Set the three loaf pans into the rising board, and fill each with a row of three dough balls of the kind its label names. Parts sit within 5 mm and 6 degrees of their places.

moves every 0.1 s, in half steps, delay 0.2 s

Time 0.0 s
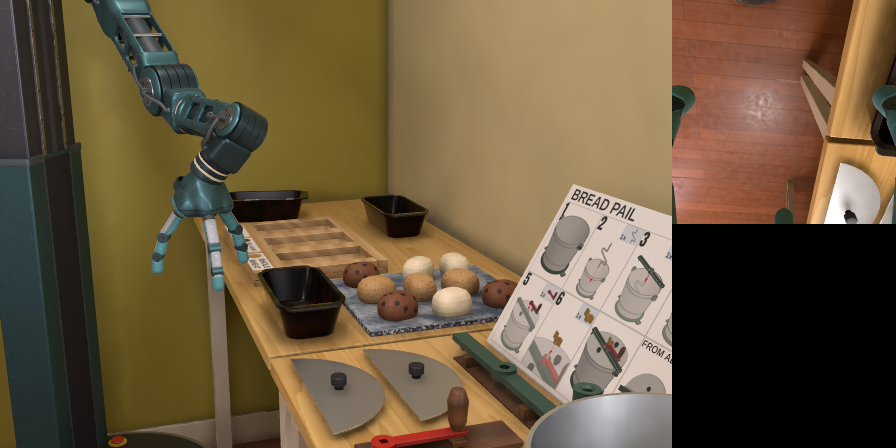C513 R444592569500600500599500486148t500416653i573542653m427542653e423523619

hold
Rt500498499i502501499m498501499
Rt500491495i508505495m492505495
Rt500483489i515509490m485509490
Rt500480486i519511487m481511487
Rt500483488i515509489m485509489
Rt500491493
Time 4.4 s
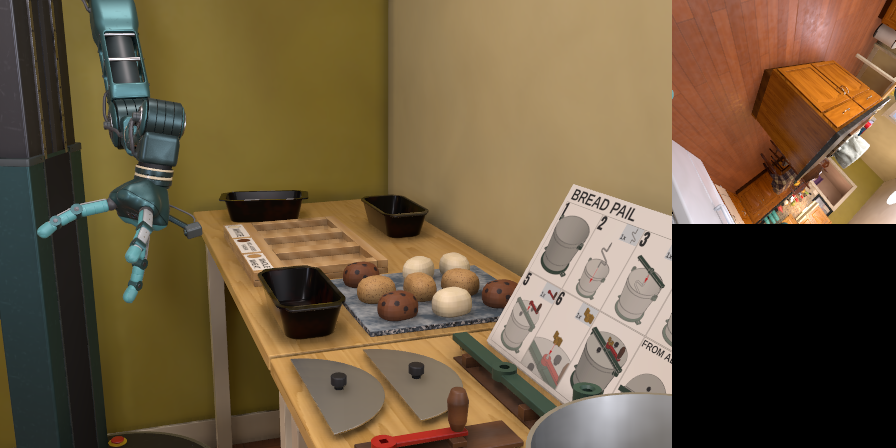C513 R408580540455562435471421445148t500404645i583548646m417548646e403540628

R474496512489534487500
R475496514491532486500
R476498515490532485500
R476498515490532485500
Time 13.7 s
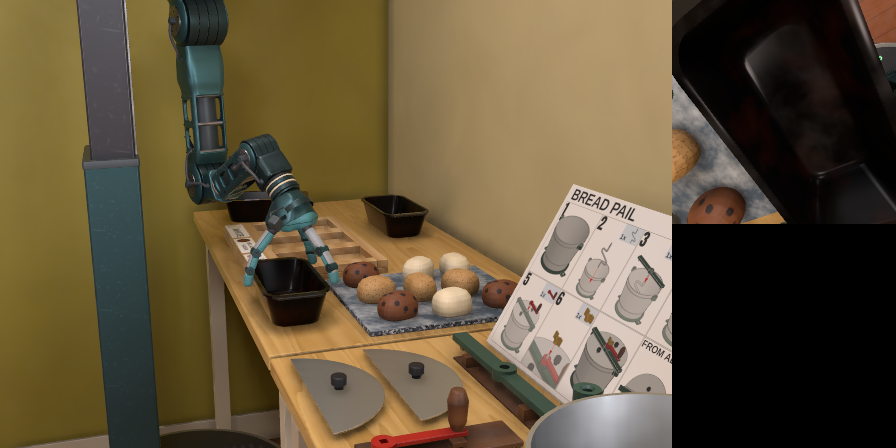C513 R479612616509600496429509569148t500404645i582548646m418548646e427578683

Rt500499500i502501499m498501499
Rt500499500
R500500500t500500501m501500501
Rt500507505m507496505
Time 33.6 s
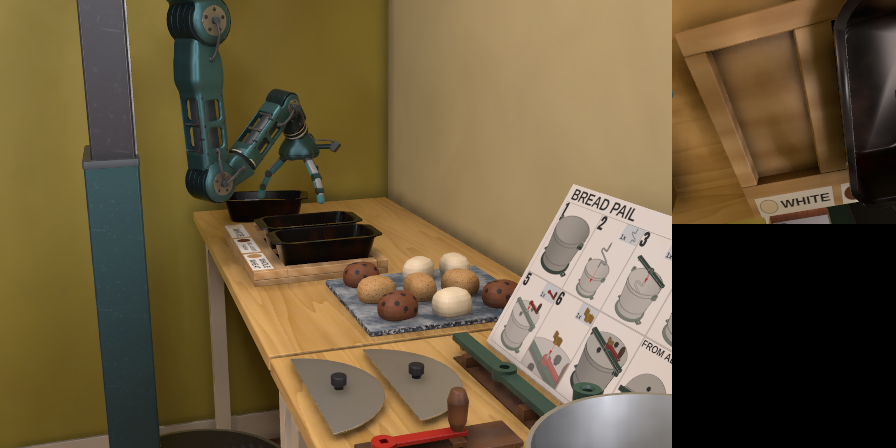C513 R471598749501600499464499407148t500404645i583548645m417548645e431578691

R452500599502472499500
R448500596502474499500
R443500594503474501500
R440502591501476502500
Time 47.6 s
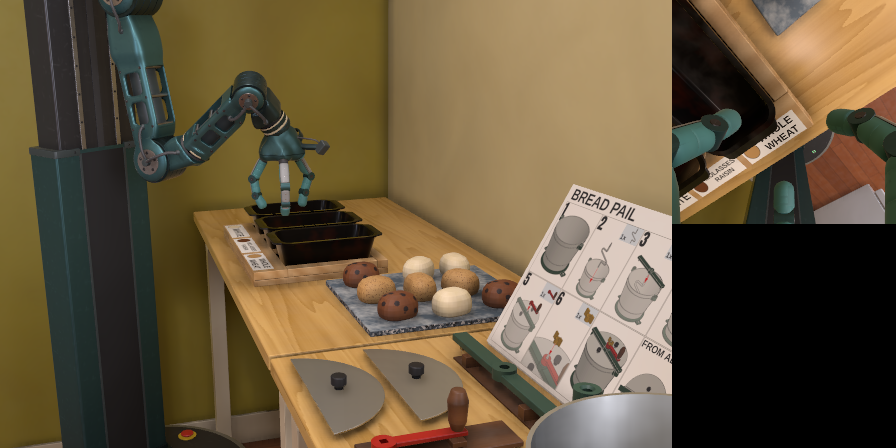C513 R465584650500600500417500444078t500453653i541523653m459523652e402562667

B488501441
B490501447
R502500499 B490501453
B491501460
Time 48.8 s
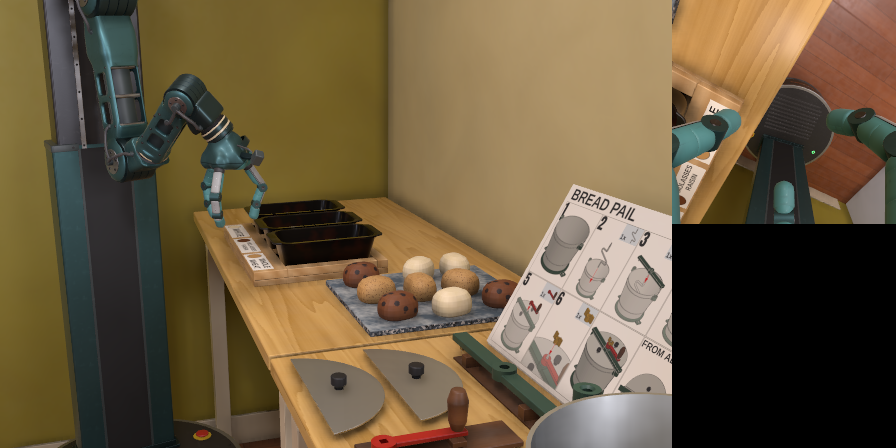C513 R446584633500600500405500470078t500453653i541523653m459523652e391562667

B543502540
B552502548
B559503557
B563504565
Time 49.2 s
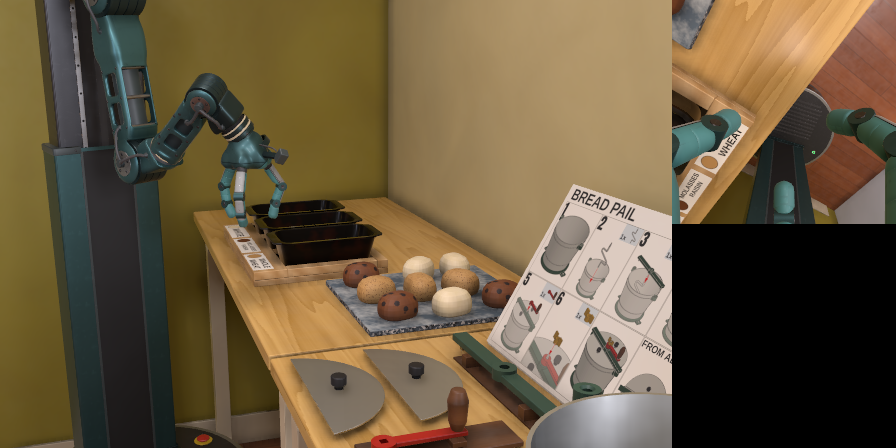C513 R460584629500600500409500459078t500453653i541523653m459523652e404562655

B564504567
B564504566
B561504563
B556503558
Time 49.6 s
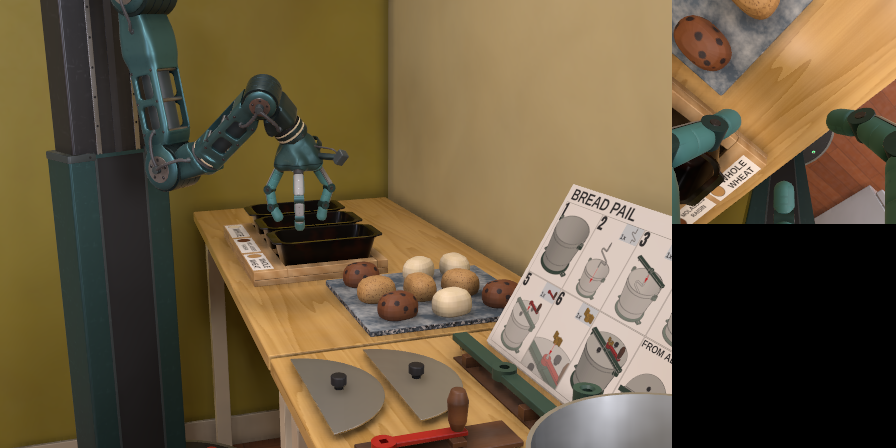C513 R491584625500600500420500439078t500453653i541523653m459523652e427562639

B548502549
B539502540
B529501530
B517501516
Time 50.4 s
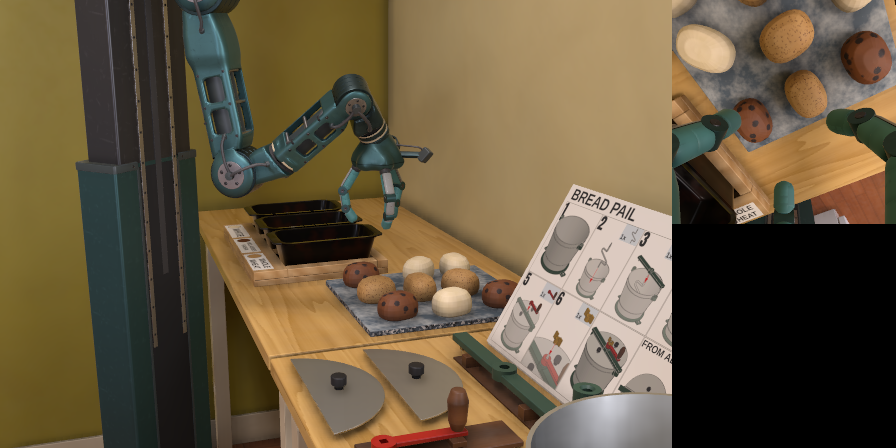C513 R517584626500600500433500426078t500453653i541523653m459523652e451562628

hold
hold
R500500500
hold
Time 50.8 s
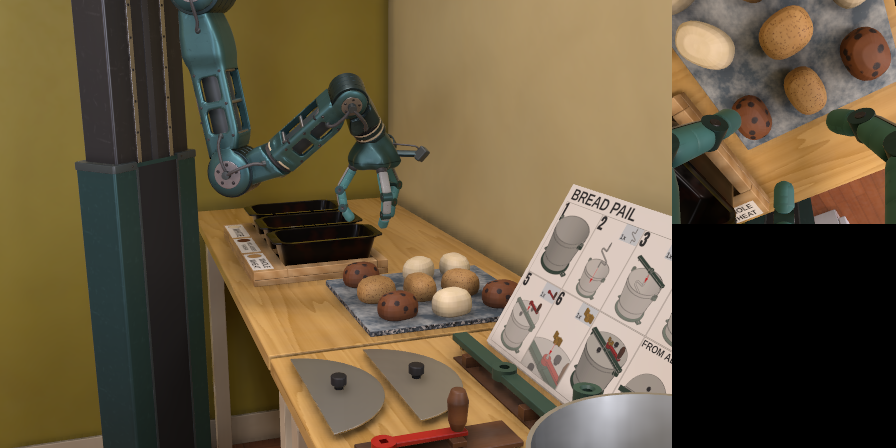C513 R516584627500600500433500426078t500453653i541523653m459523652e451562628

hold
hold
R499510475500502500500
R499524451500504500500
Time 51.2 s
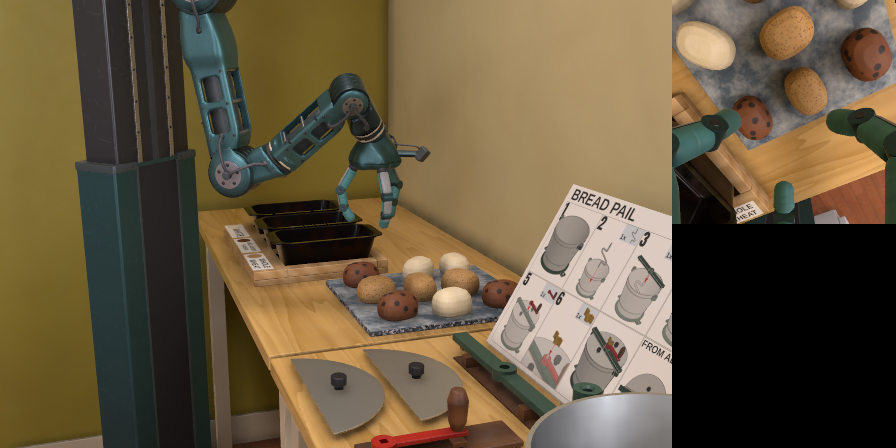C513 R516584627500600500433500425078t500453653i541523653m459523652e451562628

R499556458500506500500
R498584477500506500500
R497582493500504500500
R497560499499504498500
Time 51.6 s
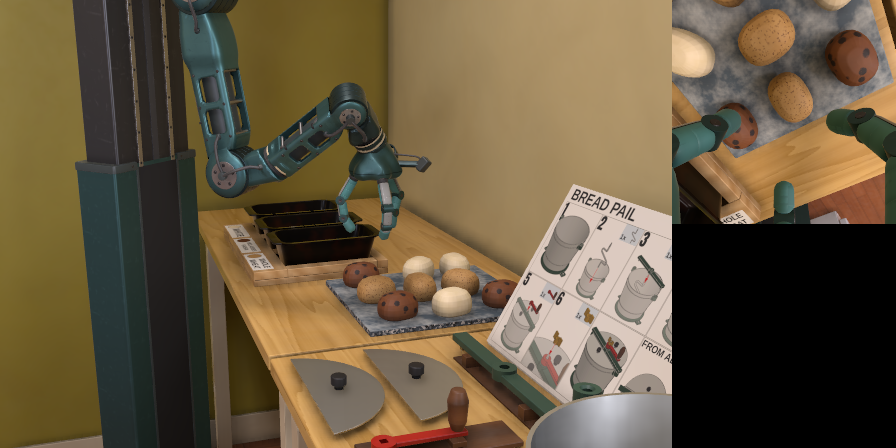C513 R516593619500600500431500428078t500453653i541523653m459523652e447563629

R500532500
R500512500
hold
hold
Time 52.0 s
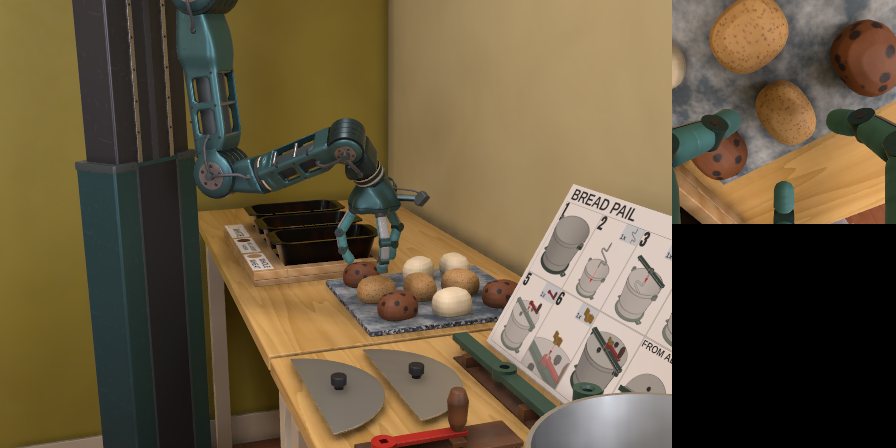C513 R515604619500600500429500429078t500453653i541523653m459523652e443563630

R502518499500498500500
R503538501501496502500
R502544499
R502540499i499500500
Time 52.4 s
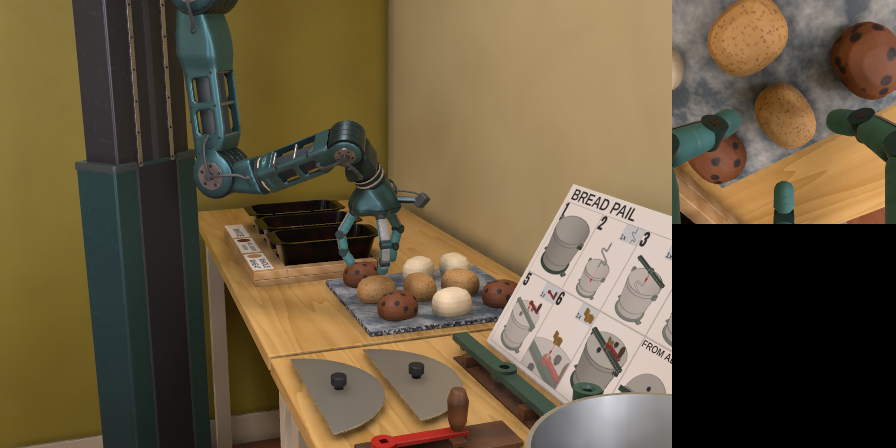C513 R516607619500600500430500429078t500453653i541523653m459523652e443563630

R500532500t500503499i496498499m504498499
R500522500t500502500i499499500m501499500
R500512500t500503500i496498500m504498500
Rt500500501i501500500m499500500
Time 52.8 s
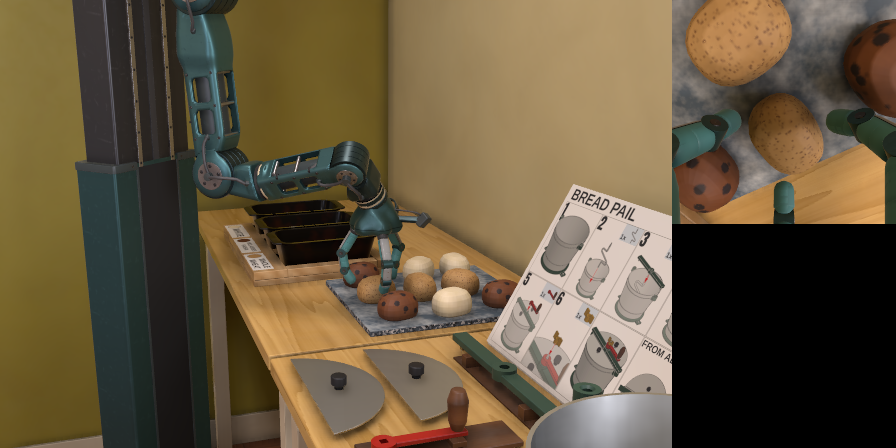C513 R516615619499600500431500428074t500454652i539522652m461523652e443563630

Rm499500500
Rt500503500i498499500m502499500
Rt500509499i492495500m508496500
Rt500513499i490494500m510494500
Rt500502500i498499500m501499500
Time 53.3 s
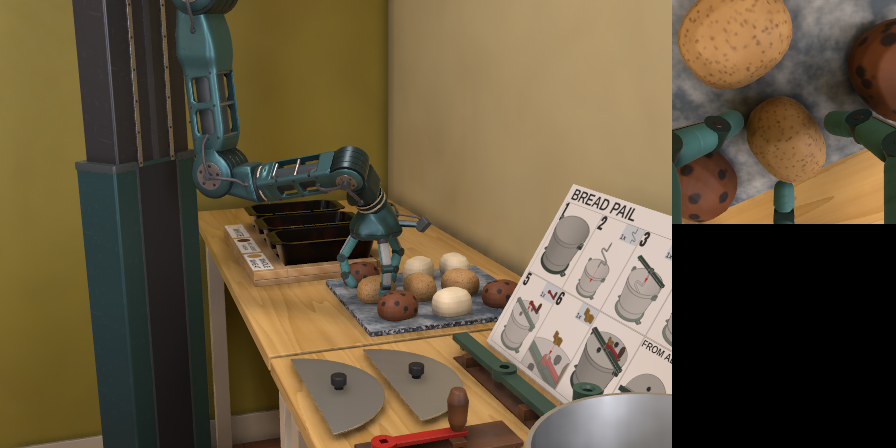C513 R516616619500600500431500428070t500457653i538522652m462522652e443563630

Rt500503499i496498499m503498499
Rt500504499i496498499m504498499
R500498500i495497499
R500490500
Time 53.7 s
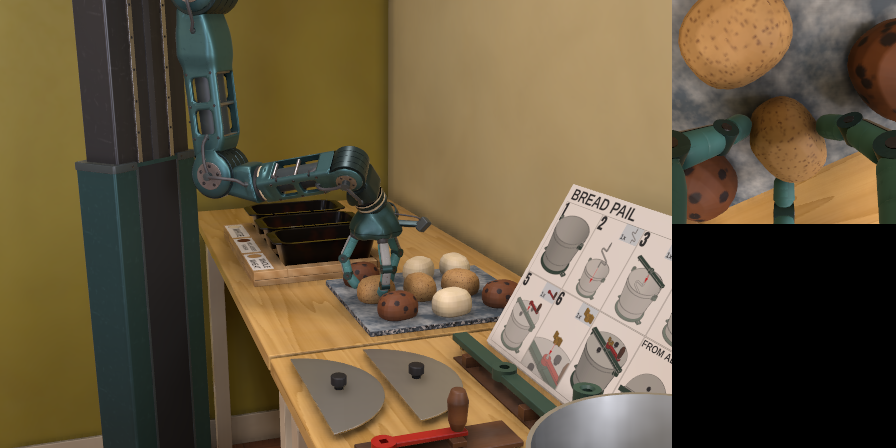C513 R516615619500600500431500428059t500462652i532519652m467519652e443563630

R500480500
R500464500
R500450500
R500444500
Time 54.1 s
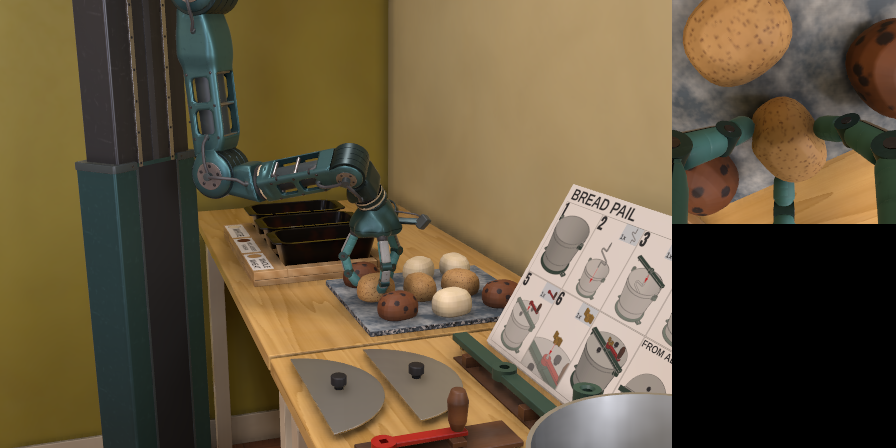C513 R516613619500600500431500428055t500465652i531518652m469518652e443563630

R500450500
R500470500
R500490500
Rm503498500
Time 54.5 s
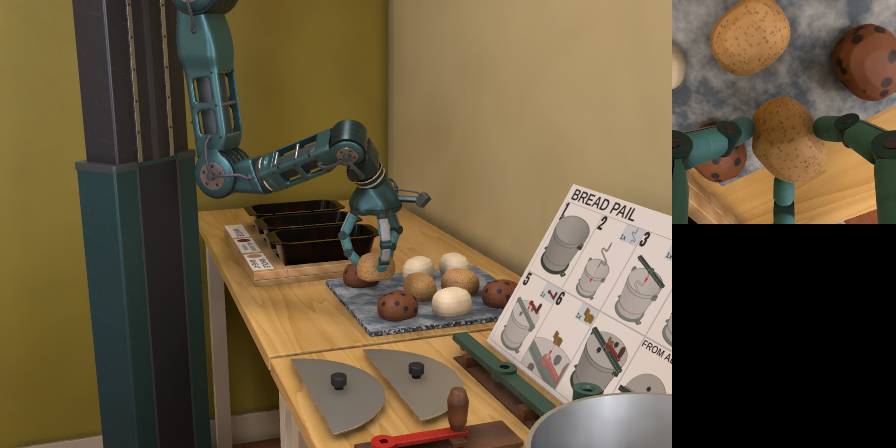C513 R516602619500600500431500428054t500465652i531518652m469518652e445563629

hold
R501496502498498501500
R499474509498496501500t500503500i497498499
R498454522500494500500
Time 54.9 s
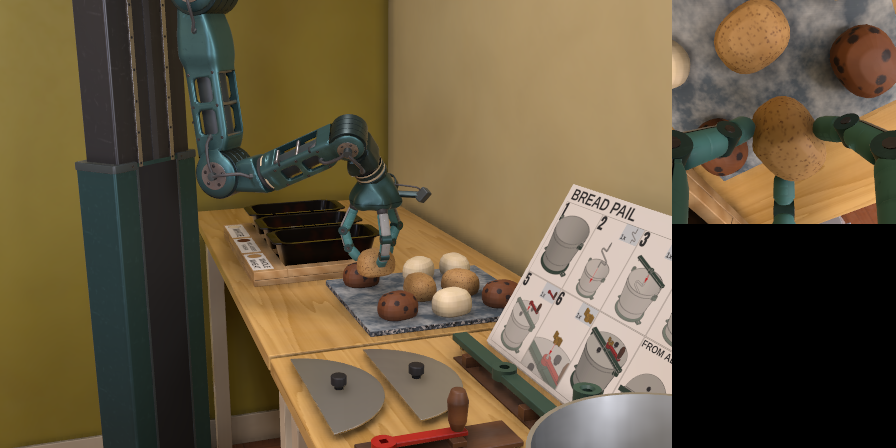C513 R516601619499600500431500428054t500465652i530518652m470517652e445563629

R488452554502484499500
R479464582500474500500t500503499i496498499m503498499
R467480595500468500500
R457492597500466500500
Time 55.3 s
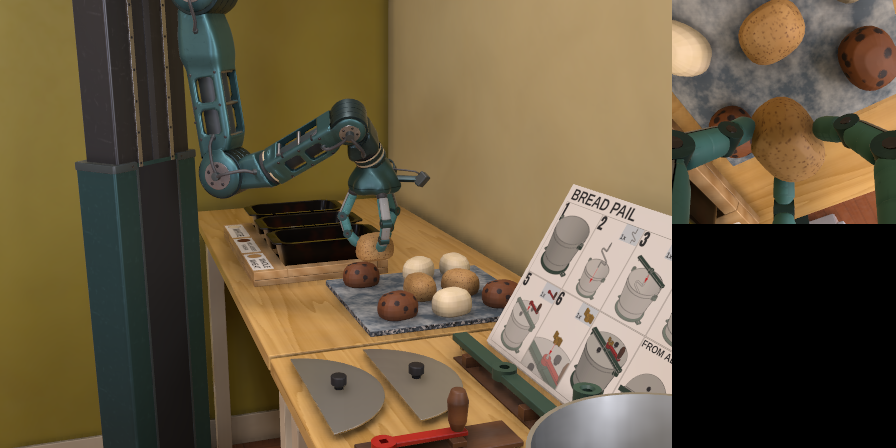C513 R514593627500600500438500422053t500466652i530517652m470517652e445563630

R450500594500466500500
R444500589503466501500
R436500586503466501500
R435500578503466501500
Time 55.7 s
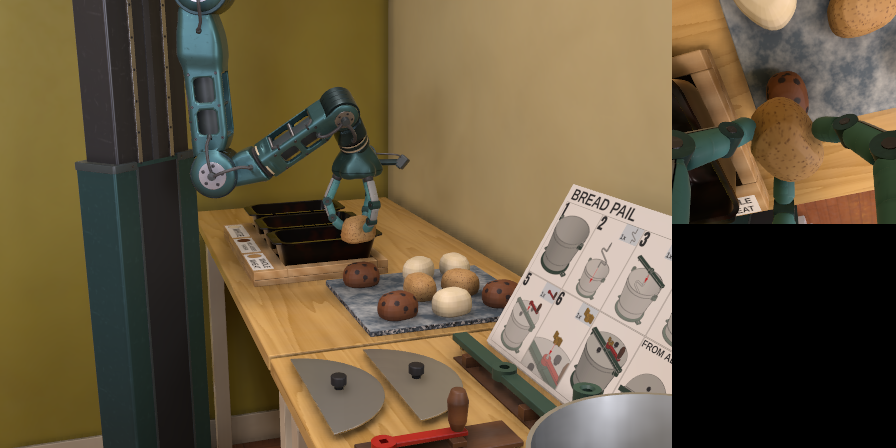C513 R503591650500600499462499407051t500467652i529517652m470517652e438563631

R443500560502466499500
R456500542502464499500
R468500529503464501500
R475500520503464501500
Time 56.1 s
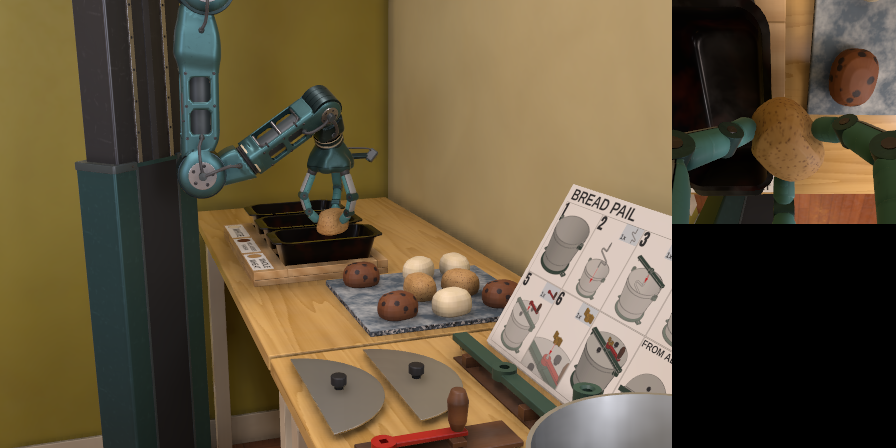C513 R492592663501600499484499401051t500467652i529517652m470517652e432563629

R478500517502464499500
R476500515503464497500
R476500515503464497500
R476500515503464497500
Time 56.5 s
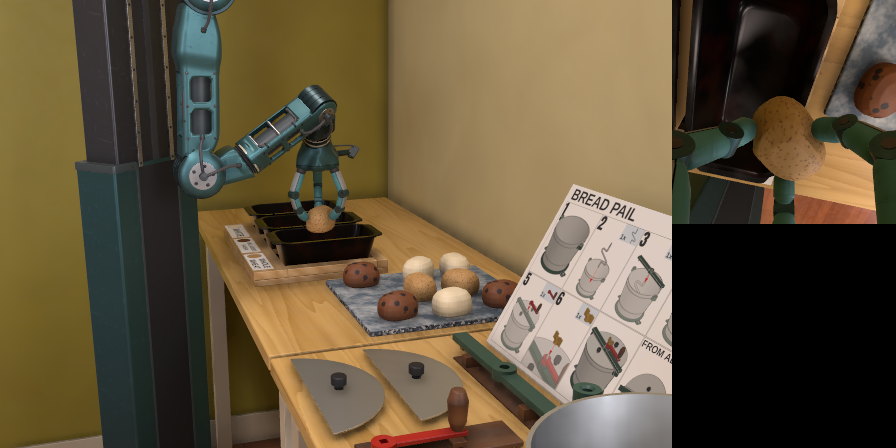C513 R486592668502600501515500401051t500467652i529517652m471517652e432563629

R475502514505464496500
R474506512504464494500
R474508512504466494500
R473510512506466493500
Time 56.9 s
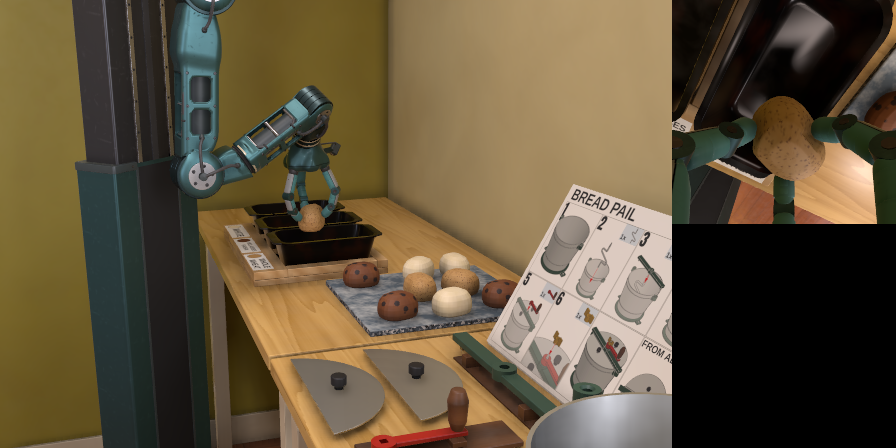C513 R481592671505600504538502408051t500467652i529517652m471517652e430562628

R474516512506466493500
R480524510502466495500
R487542505494476502500
R495558504488488509500
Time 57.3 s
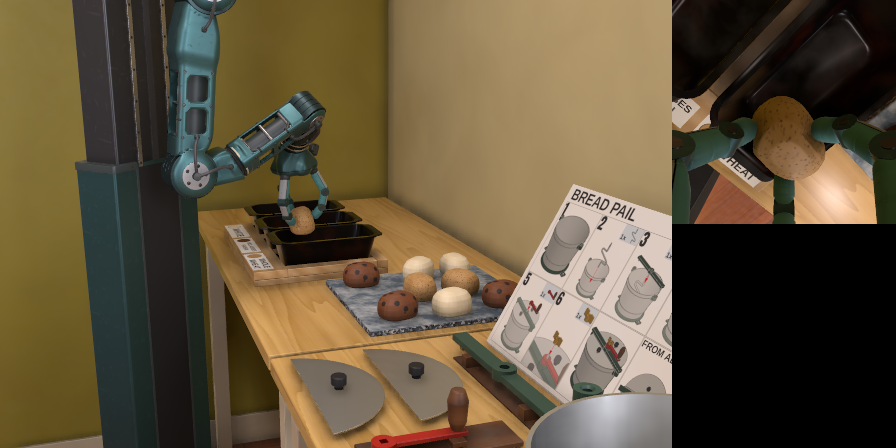C513 R476595674508599509561502421050t500467652i529517652m471517652e428562625

R501554502489496511500
R501542502492498507500
R500530500493500505500
R500524500t500502500
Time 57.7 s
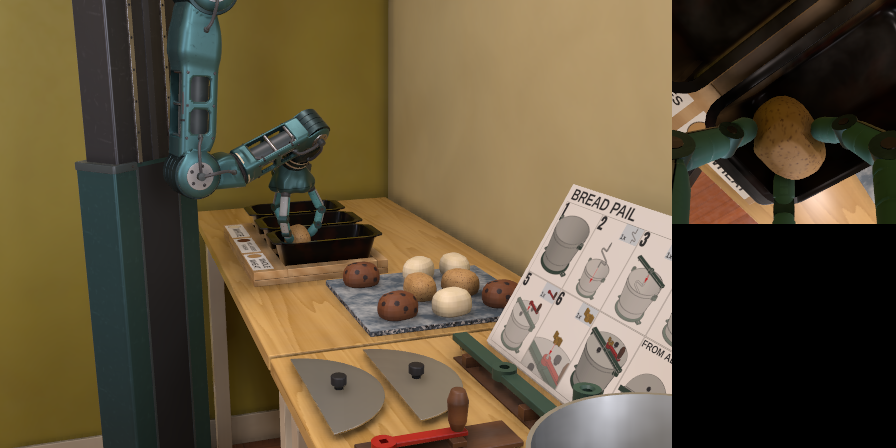C513 R475606674502600503568500426050t500467652i529517652m471517652e430562626

R500512500498500501500t500501500i499499500m501499500
Rt500498500i501501500m499501500
Rt500496500i503502500m498501500
R500500500m497501500
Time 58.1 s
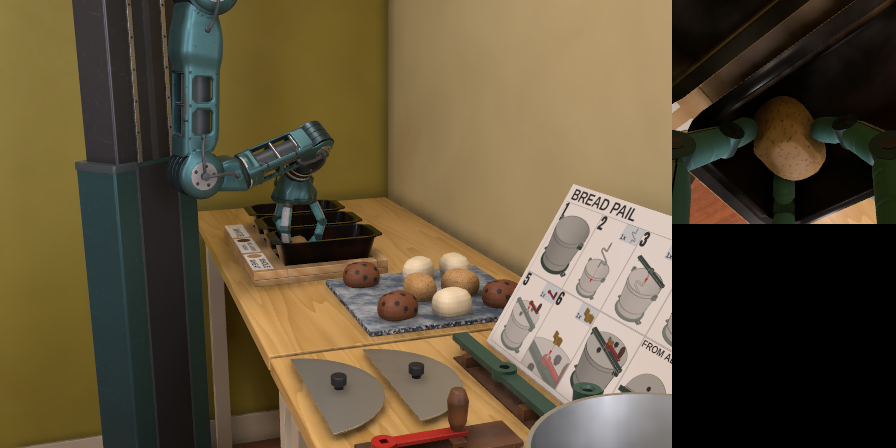C513 R475611674501600500568499427051t500467652i529517652m471517652e431562627

hold
hold
hold
R499480498504500499500t500498500i501501500m498501500
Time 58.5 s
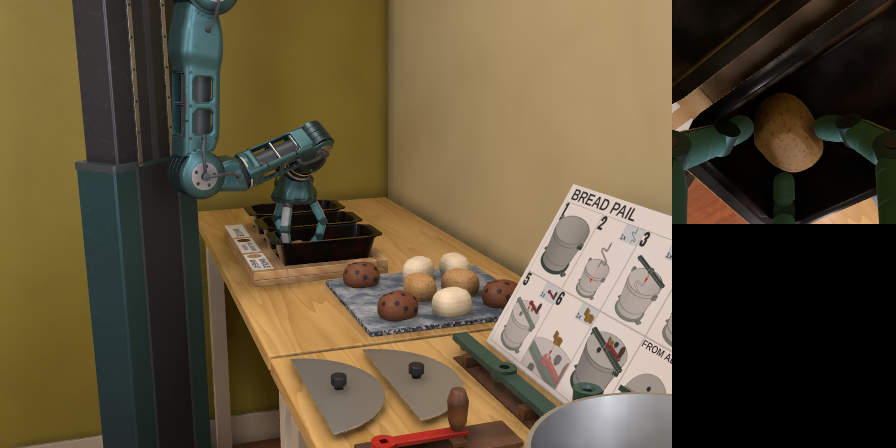C513 R475611674501600500568499427057t500463652i532518652m469518652e431562627

R499462498507502495500t500497500i503502500m496502500
R507452497508508493500t500491500i508504500m492505500
R517452494506514493500t500497500i503502500m497502500
R534464489503524497500t500494500i506503500m495503500
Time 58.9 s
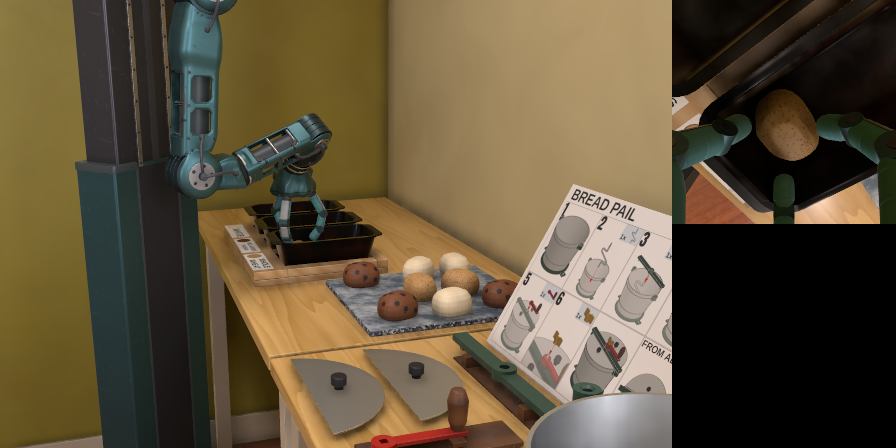C513 R475604674504600504566500425065t500459652i535520652m465520652e430562626

R548480486499532503500t500496500m496502500
R552490485495534504500
R549494484495534504500
R546498481497534503500
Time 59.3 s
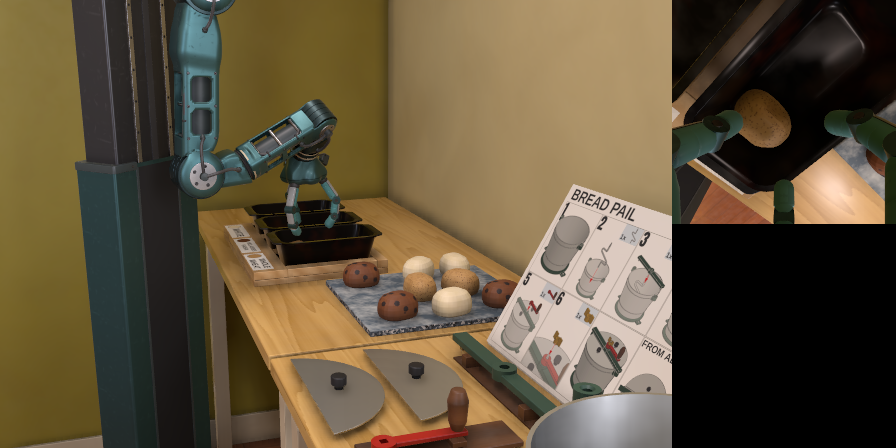C513 R484598671504600503549501413076t500453652i540523652m460523652e433563629

R545498479496534501500
R548500476497534499500
R555500469500532496500
R566500458502526495500
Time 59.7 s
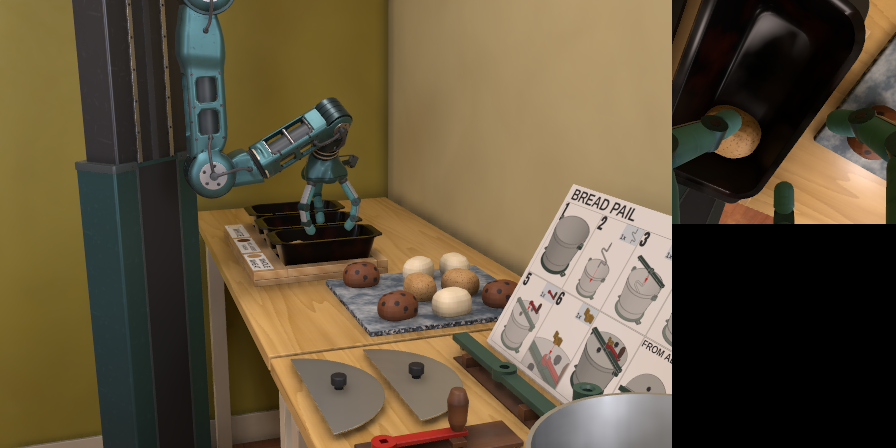C513 R494598666503600500525499403077t500453652i540523652m459524652e438563631

R577500448502520495500
R580500440500518494500
R580500434500518494500
R574500430502518493500
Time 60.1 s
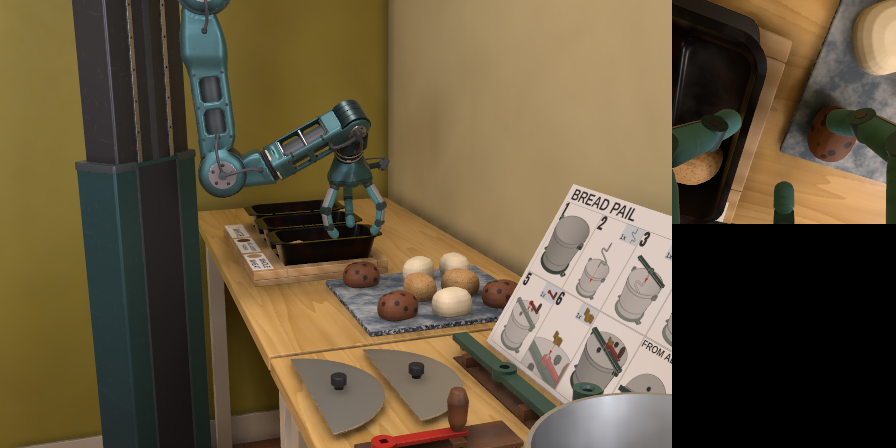C513 R510598655506600501507500400077t500453652i540523652m459524652e446563632

R571500427502518493500
R566500424502516493500
R562500421502516493500
R557504419500516496500
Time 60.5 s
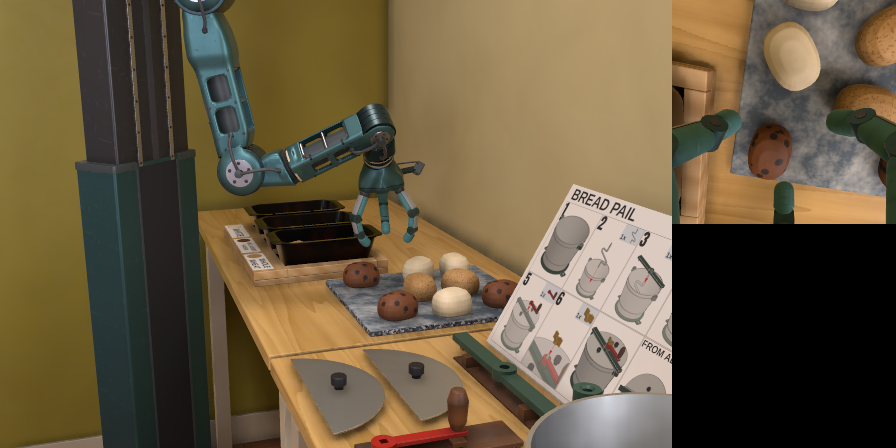C513 R526598640511599502494502400077t500453652i540523652m459524652e456561629

R550512422500514496500
R533522441
R519528465499504498500
R508520486
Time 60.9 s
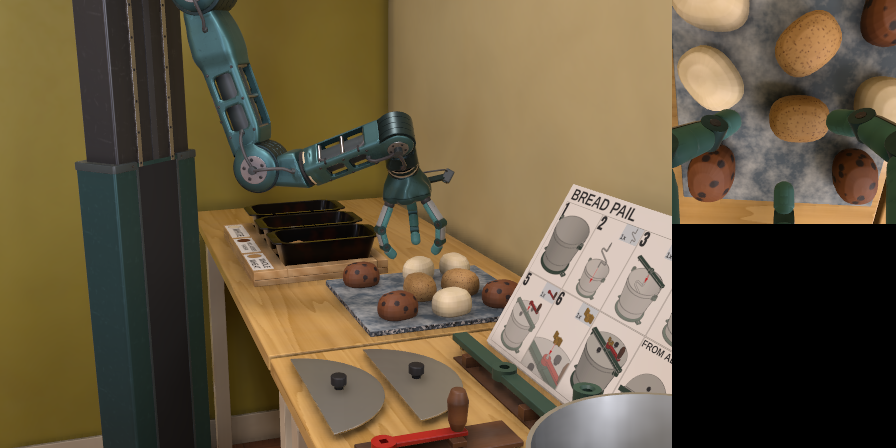C513 R537602623514599502485504401077t500453652i540523652m459524652e464559624

R500508496
hold
hold
R501520502500502500500
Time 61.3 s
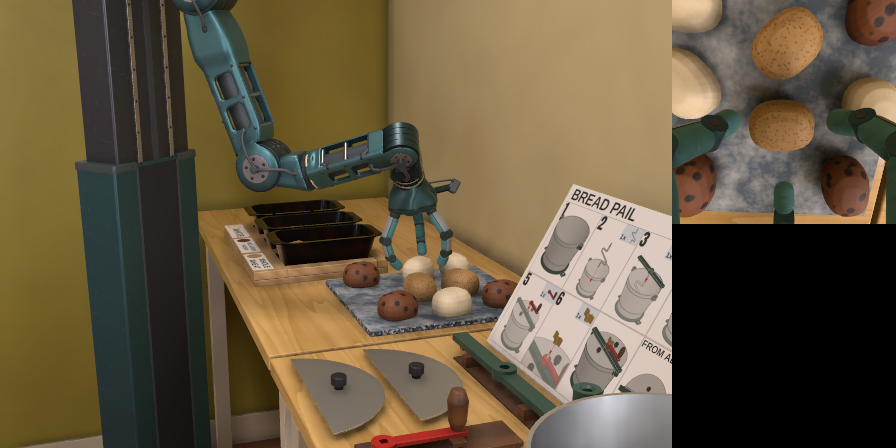C513 R537604621514599501484504401077t500453652i540523652m459524652e465559623

R503540501
R500546500500502500500
R500540500t500502500i499499500m502499500
R500532500t500503500i496498500m504498500
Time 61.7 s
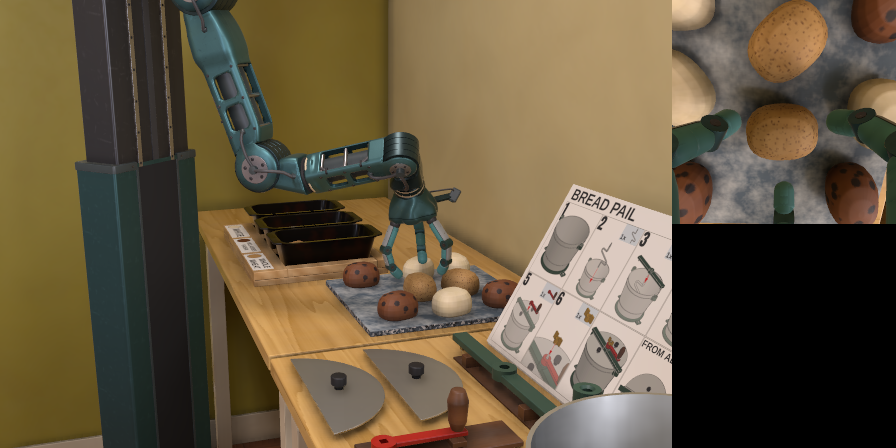C513 R538610621514599501483504402077t500453652i540523652m459524652e464559624

R500522500t500501500i499499500m501499500
R500512500
hold
hold
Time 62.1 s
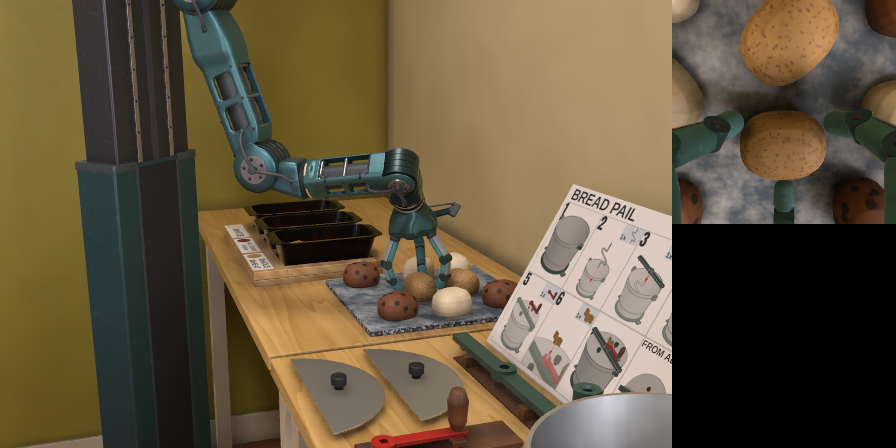C513 R538616621514599501483504402073t500455652i539522652m461522652e463559624

Rt500502500i498499500m502499500
Rt500508500i493496500m507496500
Rt500512500i490494500m510494500
Rt500511500i491495500m510494500
Rt500503499i496498499m504498499
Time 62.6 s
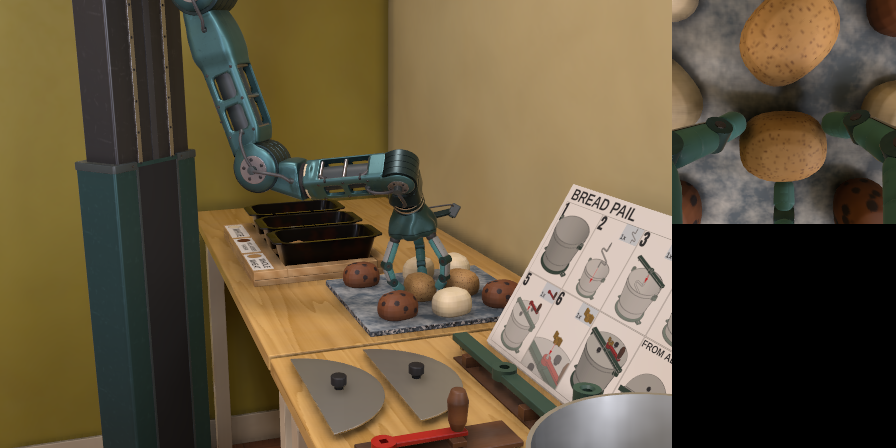C513 R538616622514599501483504402059t500463652i533519652m467519652e463559624

Rt500503499i495497499m504498499
R500500500t500503499m504498499
R500490500
R500478500
R500464500
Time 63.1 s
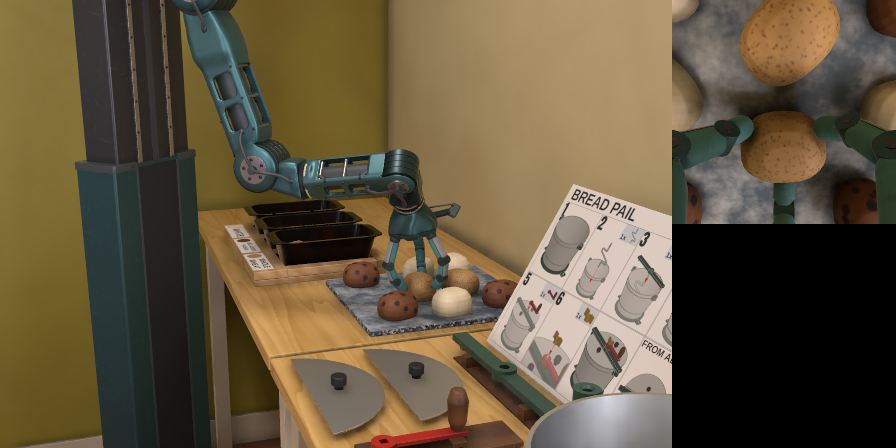C513 R538615622514599501483504402055t500464652i531518652m469518652e463559624

R500452500
R500446500
R500448500
R500468500
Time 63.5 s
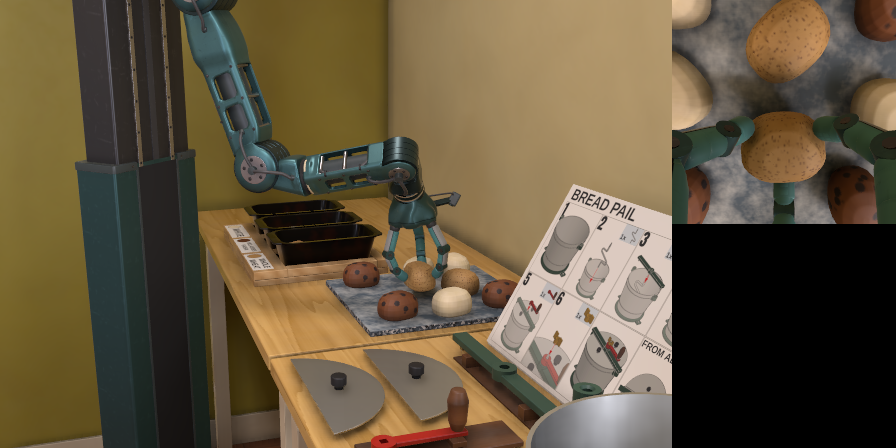C513 R538607622515599501483504402054t500464652i530517652m469518652e464559623

hold
hold
R495476510
R488454524
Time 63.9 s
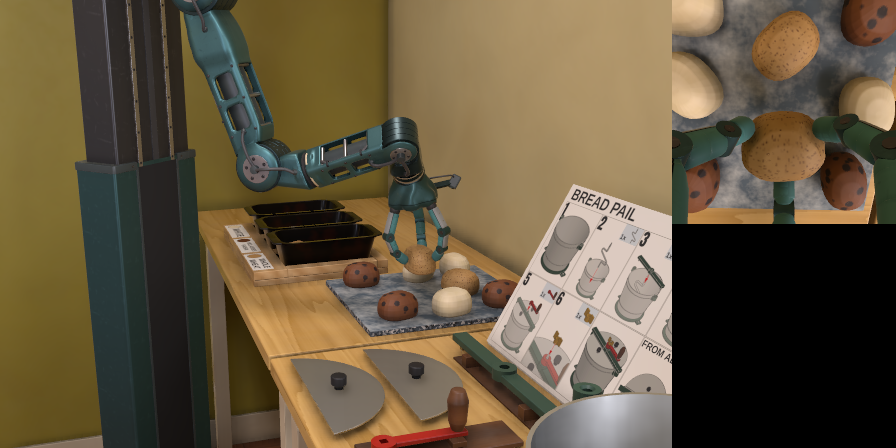C513 R538601622514599501483504402054t500465652i530517652m470518652e465559623

R471454549
R460466575500502500500
R452478588500504500500
R449490592
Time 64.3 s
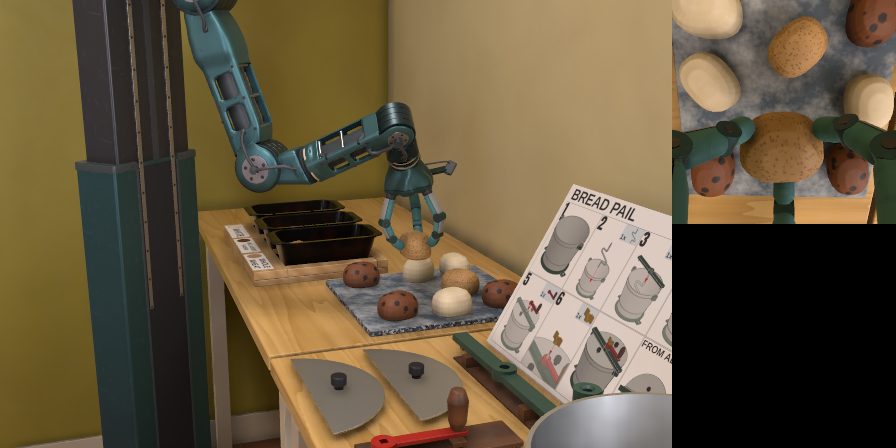C513 R534594629515599501482503402053t500465652i530517652m470517652e460560627

R449498592501502502500
R451500591
R451500591502502499500m503498499
R449500592502504499500
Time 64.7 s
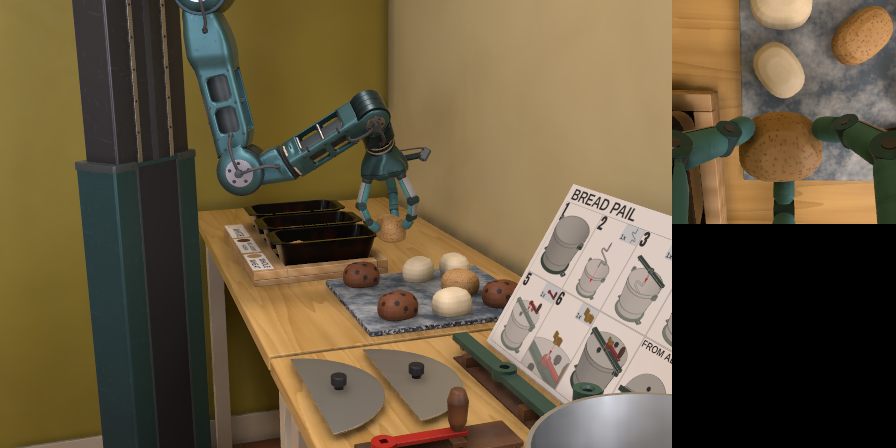C513 R523592649514599500480503402053t500465652i530517652m470517652e450562632

R446500591
R448502590
R453516586502502499500
R458534577
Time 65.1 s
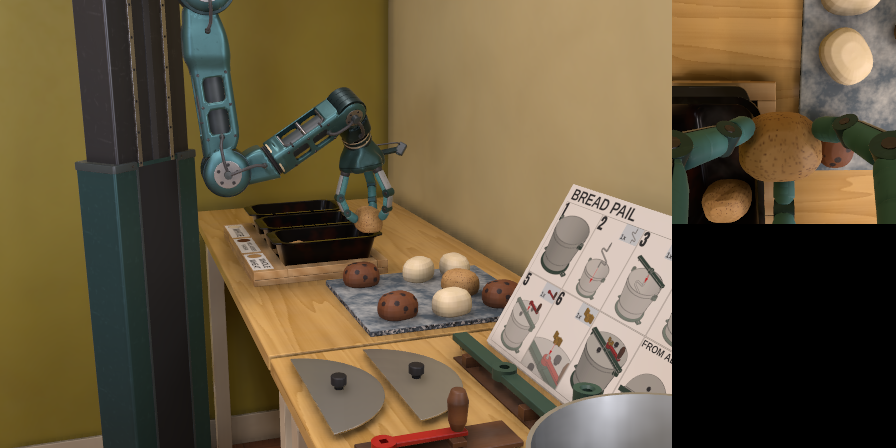C513 R512592669514599500478503402053t500465652i530517652m470517652e442563633

R471558549
R490570519
R499562503
R499542498
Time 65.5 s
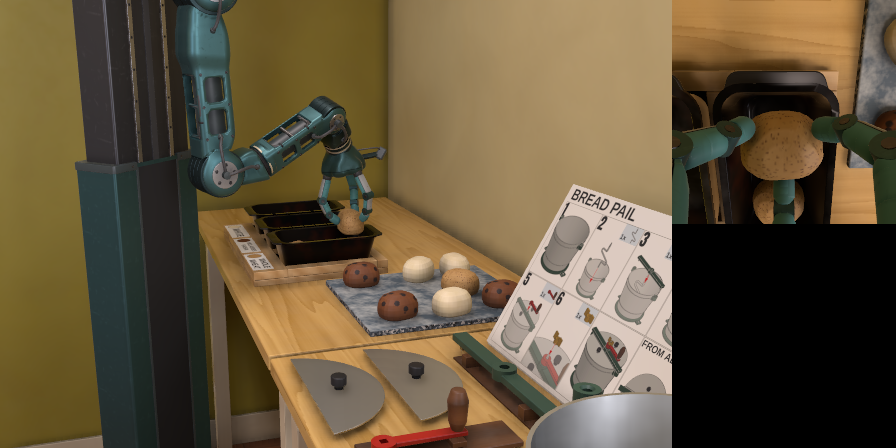C513 R504601683515599500477503403053t500465652i529517652m470517652e438563631

R499530498
R500524500
R500514500i499499500m502499500
Rt500499500i501500500m499500500
